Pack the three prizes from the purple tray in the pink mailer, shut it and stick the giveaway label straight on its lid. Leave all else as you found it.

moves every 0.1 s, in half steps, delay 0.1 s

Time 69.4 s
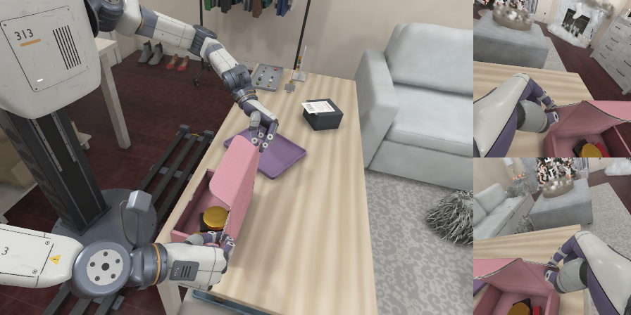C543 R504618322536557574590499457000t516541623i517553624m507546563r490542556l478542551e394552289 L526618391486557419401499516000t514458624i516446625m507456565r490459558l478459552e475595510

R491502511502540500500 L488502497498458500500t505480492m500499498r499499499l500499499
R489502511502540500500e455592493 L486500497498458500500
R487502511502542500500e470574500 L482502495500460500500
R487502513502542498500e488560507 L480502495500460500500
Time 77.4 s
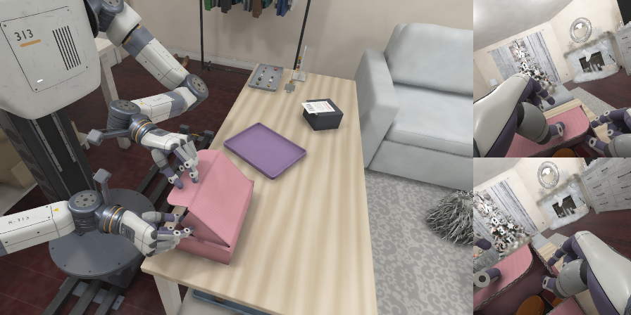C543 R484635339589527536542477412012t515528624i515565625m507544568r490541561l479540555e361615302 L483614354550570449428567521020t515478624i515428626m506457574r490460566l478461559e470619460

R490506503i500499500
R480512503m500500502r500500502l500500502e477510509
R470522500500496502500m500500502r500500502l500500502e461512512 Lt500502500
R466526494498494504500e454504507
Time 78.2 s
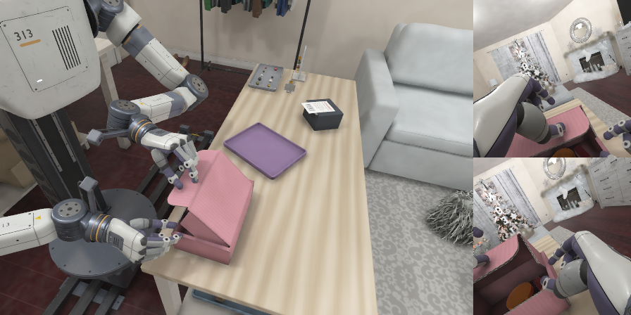C543 R477639337583535544552479418012t515528624i515566625m506545573r490540566l478540559e352613301 L483614354550570449429567521022t515479625i515428626m506457574r490460566l478461559e470619460

R505486486495468524500e519420449
R507484484495470524500e531410448
R511488485495470524500m500500501 Lt500501499
R515490489495470524500
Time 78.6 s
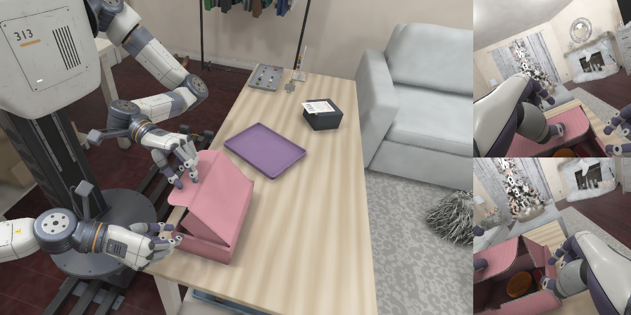C543 R477637335564549559572487432012t515528624i515566625m506544574r490540566l479539559e355598291 L483614354550570449429567521022t515479625i515428626m506457574r490460566l478461559e470619460

R518494493495470522500
R518494499495472520500e567410478 Lt499501500
R514496499495480516500e553428487
R508496498e528460494
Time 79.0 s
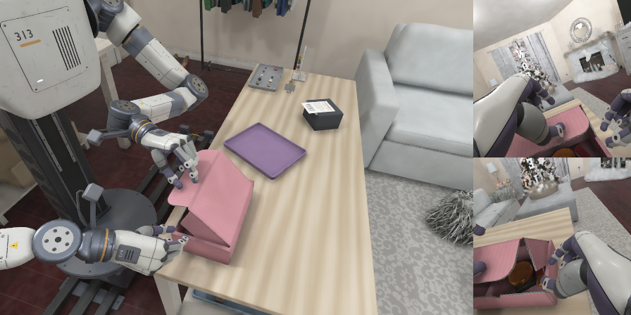C543 R479636334543559568586497449012t515528624i515566625m506544574r490540566l479539559e367580285 L483614354550570449429567521022t515479624i515428626m506457574r490460566l478461559e470619460

Re510488499
Lt499500501
hold
Lt500500501
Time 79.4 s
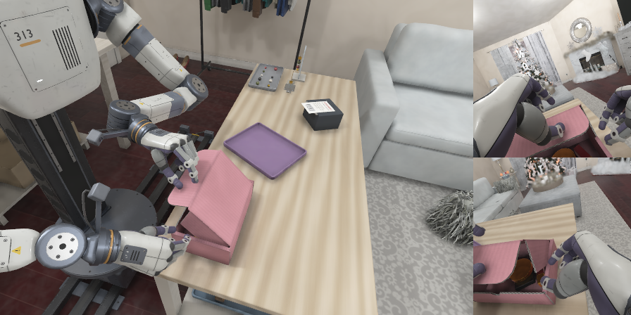C543 R480635334538562569588500452012t515528624i515566625m506544574r490540566l479539559e370575284 L483614354550570449429567521022t515479624i515428626m506457574r490460566l478461559e470619460

hold
R500500502
L502502500
hold
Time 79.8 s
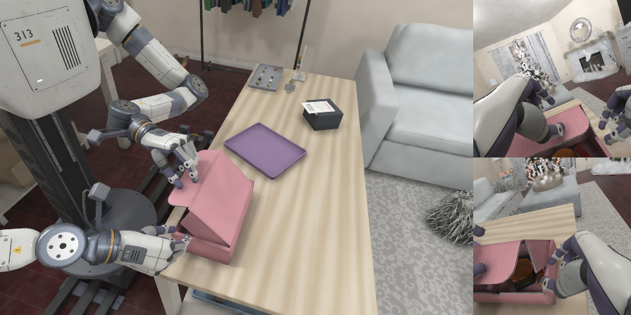C543 R480635334538562569588500452012t515528624i515566625m506544574r490540566l479539559e370575284 L483614354550570449428567521021t515479625i515428626m506457574r490460566l478461559e470619460

hold
R500502502
R502510508
R505520514
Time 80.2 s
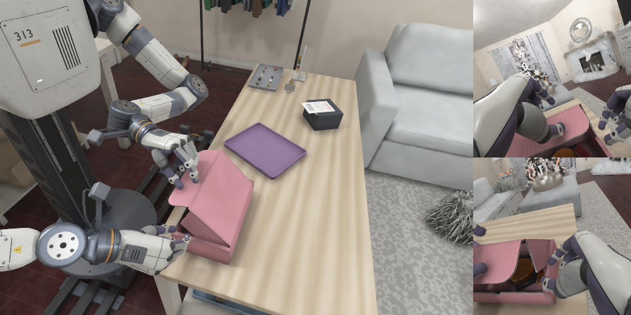C543 R480635334538562569588500452012t515528624i515566625m506544574r490540566l479539559e370575284 L483614354550570449428567521021t515479625i515428626m506457574r490460566l478461559e470619460

R505526514500498500500 Lt500501499
R503528510
R502524504 L500500500
R500522504 L500502500
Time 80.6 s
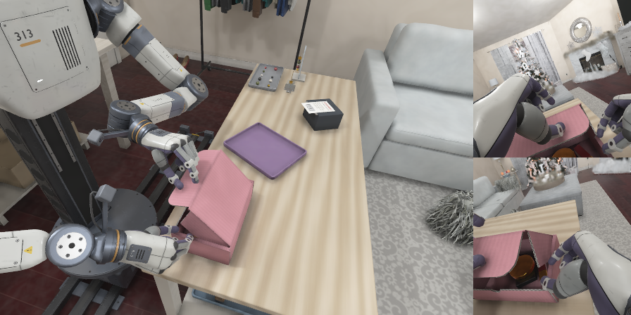C543 R481640336537562569588500453012t515528624i515566625m506544574r490540566l479539559e371579285 L483614354550570449428567521021t515479624i515428626m506457574r490460566l478461559e470619460

R498516502 L500514498498498494500
L502528496497498490500e494506502
Ri499501501 L504538496497498484500t500501501e494508506
Rt497500500 L506538496495500480500
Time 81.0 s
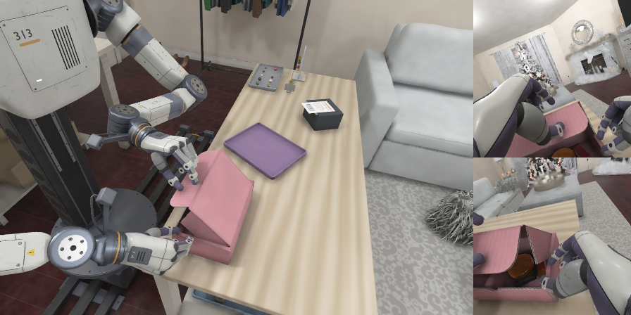C543 R481641336538561569588499453011t517528624i516565625m506544574r490540566l479539559e371582286 L483616354553568449431569520021t515478624i515428626m506457574r490460566l478461559e470620460

Rt496500500 L510538495493500476500t500503501
L514538495490500473500
Ri498502500 L514538497490500469500
Rt495499499 L512540497492500468500t499504501
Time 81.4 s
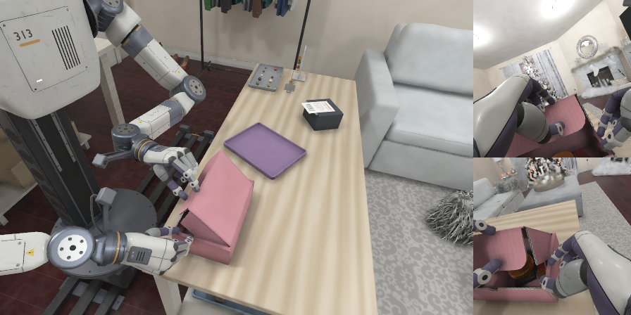C543 R481641336538561569588498453011t517528625i516565625m506544574r490540566l479539559e371582286 L484622354562558446441579517020t516477624i515428626m506457574r490460566l478461559e468622462

L512530497497500480500
Rt495498500 L512520497500498492500
Lt499503500
Li500503500
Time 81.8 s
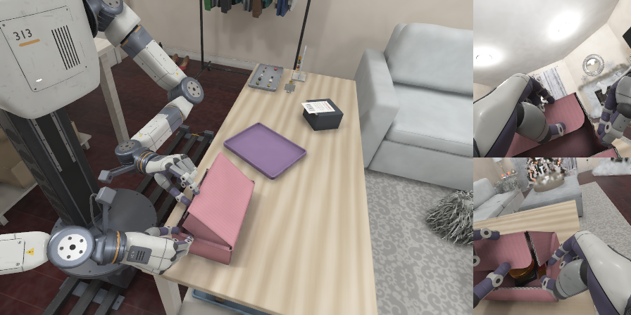C543 R481641337538561569588498453012t516528624i515566625m506544575r490540566l479539559e371582286 L484626353571542443457589512023t516479625i515425625m506457574r490460566l478461559e466623463

Rt495498500 Li500504500
L510518497500500500500t499500500i500503500e504496498
L508532498500500492500t499494499i500507499m500500499r500500499l500500499
Rt494498500 L506544500499498490500t500491499i501508499m500500497r500500497l501499498
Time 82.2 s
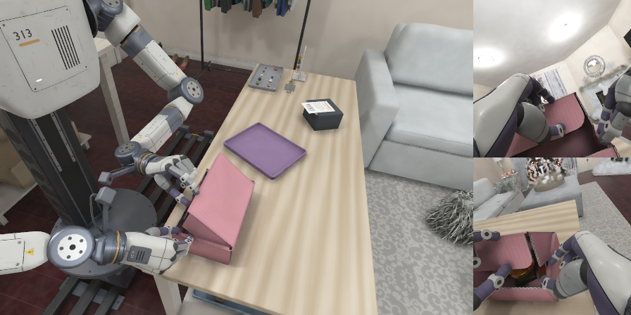C543 R481641337538561569588498453012t516529624i515566625m506544575r490540566l479539559e371582286 L484626354572540443458590511024t515479625i515425626m506457574r490460566l478461559e466623463

L504548500l501500497
L504538500502498508500t500493499i501510499m500500497r500500497l501500497
Rt493497500i499497500 L504524500507500522500t500495499i500511499m500500497r500500497l500500498
R498506498 L504514498510500531500t500497499i500506499m500500497l500500498
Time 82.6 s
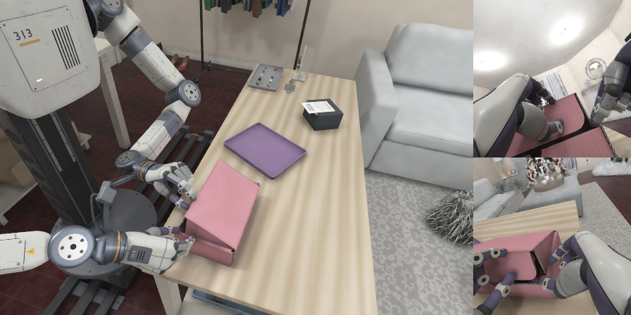C543 R481641337538561569588498452014t516528624i514569626m506544575r490540566l479539559e371582286 L483632354573538443461592510015t516473624i516428625m506457571r490460563l479461557e464625462

R498490494i500495499 L502510498510500537500t500501500i500502500m500500497r500500497l500499498e502498504
R497476486i500495499 L502514498512500539500t499509501i499497500m500501504r500500505l500500504
R497466478t501499500i500498499 L500514500512500537500m500500506
R492466470t504501500i500501500 L496516502512500537500i499505500
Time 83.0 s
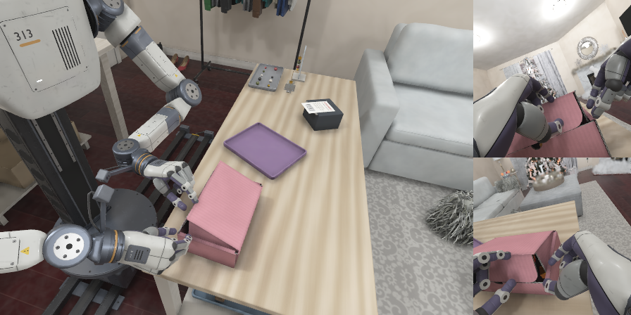C543 R480638335537562569588500453013t510526624i515565625m506544575r490540566l479539559e371578285 L482634354561558446440578517021t515474624i515421626m506457570r490460563l479461557e464625464

R492466468t505502500i500501500 L496520502512500537500i500510499
R496474474 L498526502512500537500i500515499
R501490486 L498538502512498535500i500520498e500502498
L500550502510498527500i500525498
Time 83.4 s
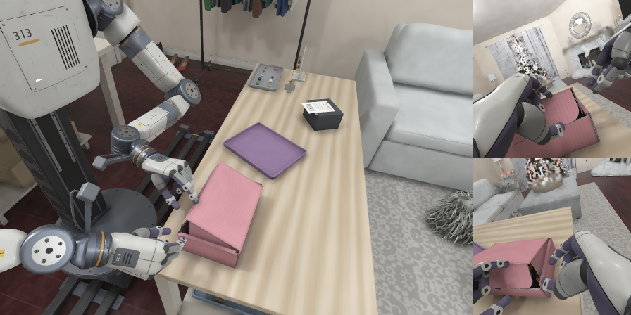C543 R478631330538562569588499453012t514528624i515565625m506544575r490540566l479539559e369569283 L479634355547572449425563521030t515479624i515411626m506457574r490460566l479461559e464625464

L504562500509498519500i500531498
L508572500509500517500i501537497
L510578499i501543496
L514578499i502550494
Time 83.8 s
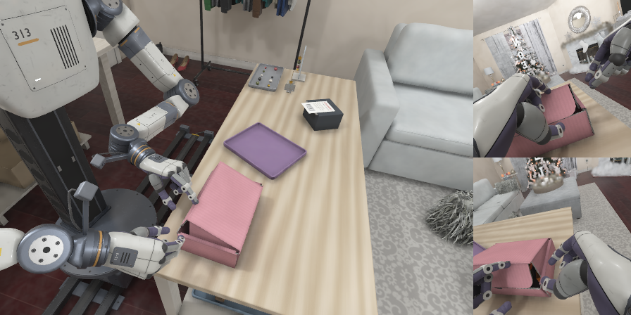C543 R478631330538562569588499453012t515528624i515565625m506544575r490540566l479539559e369569283 L477636355544573449423561520035t515479624i516401624m506457574r490460566l479461559e463626464

L516574497i503557492
L512504493502500502500i503561493
Li503563493
hold
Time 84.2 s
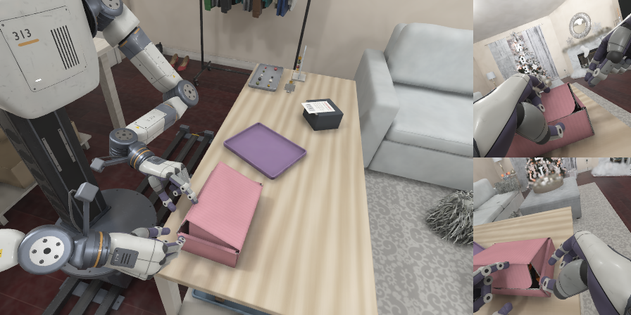C543 R478632330537562569588499453012t515528624i515565625m506544575r490540566l479539559e369569283 L477635355549569447427566519032t515479624i513408624m506457574r490460566l479461559e462627464

hold
hold
L498530502
L502530500
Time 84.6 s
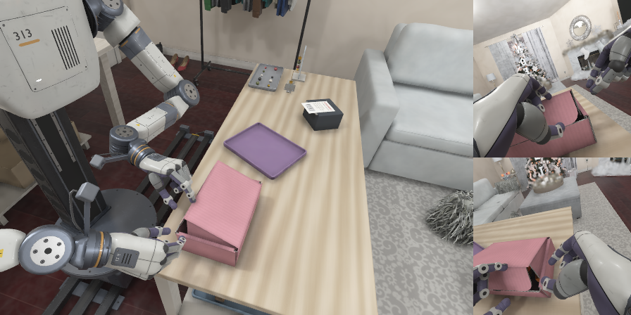C543 R478631330537562569588499453012t515528624i515565625m506544575r490540566l479539559e369569283 L478634355548570447427565519028t515479624i512414625m506457574r490460566l479461559e463627464

L500528500
L498526500
L498528500505500512500
L498528500
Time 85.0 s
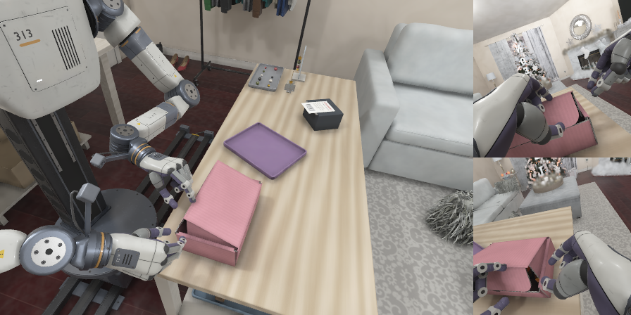C543 R478631330537562569588499453012t515528624i515565625m506544575r490540566l479539559e369569283 L478633355548570447426565519026t515479624i513418625m506457574r490460566l479461559e463626464

hold
L498528500
L500528498i506537490
L500528498
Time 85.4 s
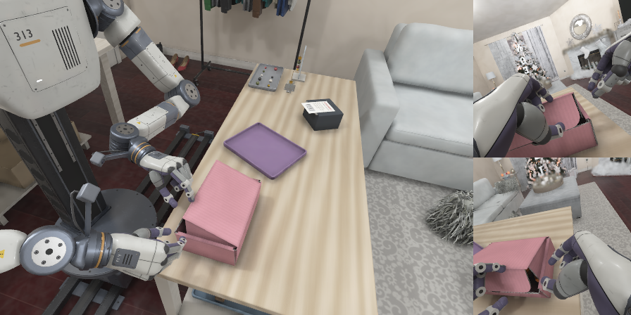C543 R479631330537562569588499453012t515528624i515565625m506544575r490540566l479539559e369569283 L478632355547570447426564519024t515479624i513422625m506457574r490460566l479461559e463626464

hold
hold
R514512501500502500500 L502532496e502498500
R526520506502504500500 L506532494
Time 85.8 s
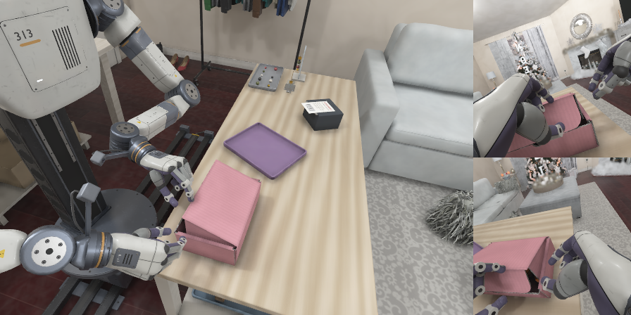C543 R479631330537562569588499453012t515528624i515565625m506544575r490540566l479539559e369569283 L478632355547570447426564519023t515479624i514424625m506457574r490460566l479461559e463626464

R533524510502504502500 L510534493
R531522508 L510534493
R520514507500502500500 L508532494
L506532494
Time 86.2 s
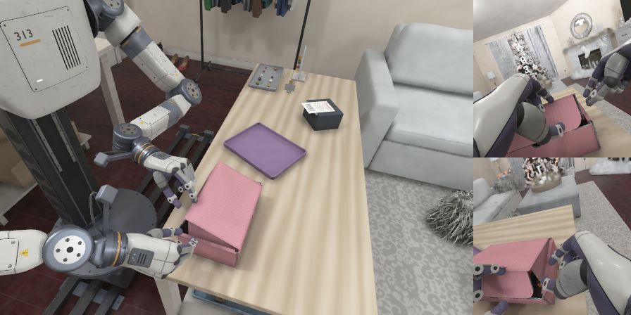C543 R484635332538562569587500451012t515528624i515565625m506544575r490540566l479539559e374574284 L481632354547570447426564519023t515479624i514424625m506457574r490460566l479461559e464625464

L502532496
hold
hold
hold
hold
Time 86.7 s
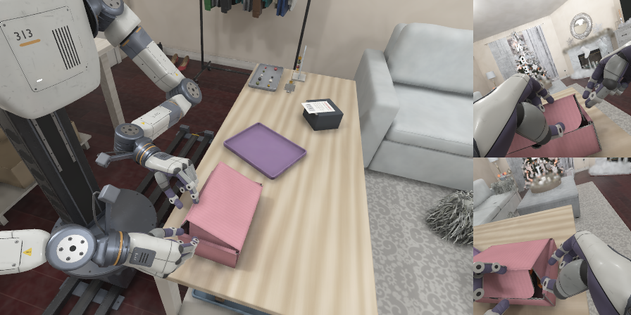C543 R485635332539562568587500450012t515528624i515565625m506544575r490540566l479539559e374575285 L482632354547570447426564519023t515479624i514425625m506457574r490460566l479461559e465625464

hold
R504506496
hold
R504506496
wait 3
R504512506
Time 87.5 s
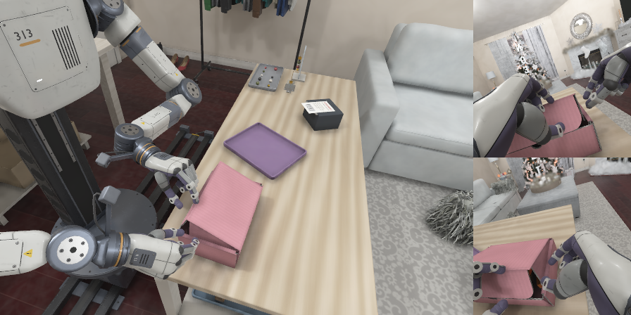C543 R485636332539562568587500451012t515528624i515565625m506544575r490540566l479539559e374575285 L482632354547570447426564519023t515479624i514425625m506457574r490460566l479461559e465625464

R507522514
R507530514
R504530508
R504528504
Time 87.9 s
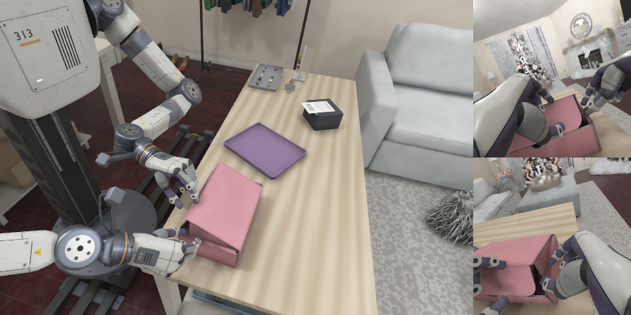C543 R485640335539562568587500451012t515528624i515565625m506544575r490540566l479539559e375579286 L482632354547570447426564519023t515479624i514425625m506457574r490460566l479461559e465625464

R502524502 L500532496504500508500
R502522500 L502534498504502496500
L504538498503504484500
Rt497501500i499502501 L508538500503504478500
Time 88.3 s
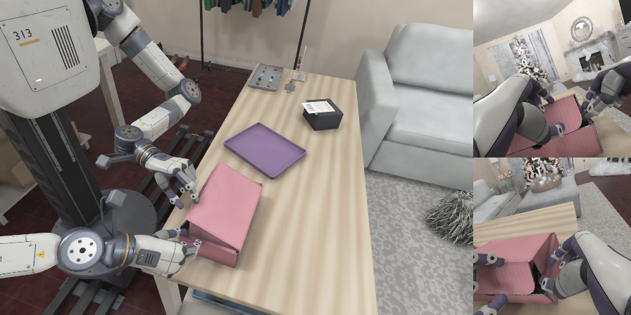C543 R486641335540561568587499450012t517527624i516564625m506544575r490540566l479539559e375583286 L482632354549569447428566519023t515479624i514425625m506457574r490460566l479461559e465625464

L510536499501504476500e500500508
Rt498506499i500497500m500500498r500500499l500500499 L514532497499502476500i505530491e502498504
R500520500t498508498i500495499m500500497r500500497l500500497 L520530495497500476500e502498500
Rt498506499i500496499m500500497 L524532493497500480500
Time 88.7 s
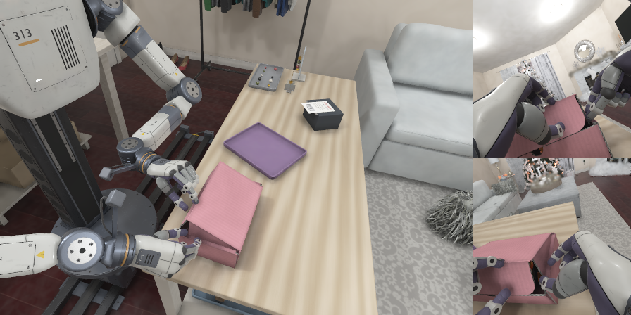C543 R486641335540561568587498450011t518528624i516564625m506544574r490540565l479539559e375583286 L484633354563553443446583517020t515479624i517431625m506457574r490460566l479461559e465625465

Rt497503499i499498499m500500497r500500497 L523536491499502486500i502524492
Rt497500500i499498500m500500497r500501498l500501498 L521544489504500498500i501523492
Rt497498500i499498500l500501499 L519550491507500510500i501522493
Ri499498500m500499500r499501500l500500501 L521550491509500513500i501522493
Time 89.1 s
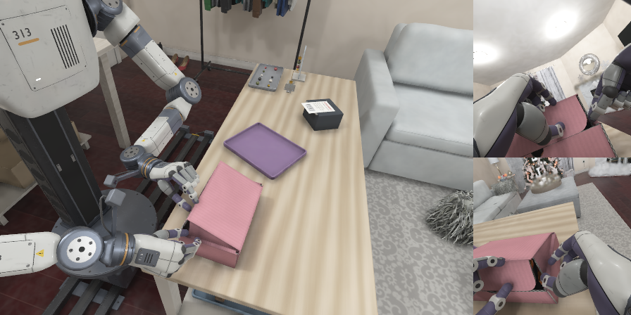C543 R485641335541561568587498450008t518532624i516565625m507544570r491540562l479540556e375583287 L484633354568544441455588514019t515478624i517431625m506457574r490460566l479461559e465625465

Ri499499499m500499501r499500501 Lt500502501i501522493
Rt498498500m500500502r500500502 Li501523494
Rl500500501 Lt500504502
Rt498500500i500497500m500500502 Lt501506502
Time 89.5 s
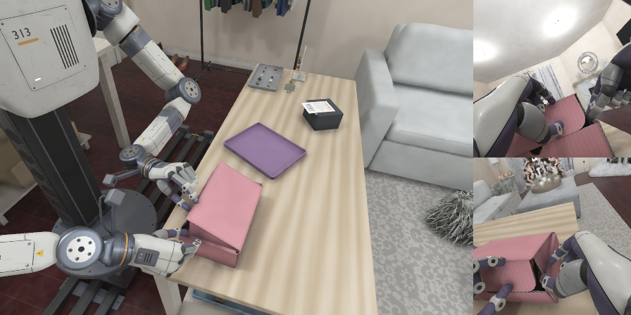C543 R485641335540561568587498450009t517531624i516567625m507544571r490540563l479540557e375583287 L484634354567546441453587515018t514475624i517428625m506457574r490460566l479461559e464625465

Rt498504499i500491498m500500499r500500499 L520542493506498504500
Rt497509498i501487497m500500497r500500497l501501498 L508536496504498498500t500506501
Rt497510498i501487497 L502536498499498490500t500507501
Rt497507499i501490498m500500497r500500497l501501498 L502536498497500480500i502529492
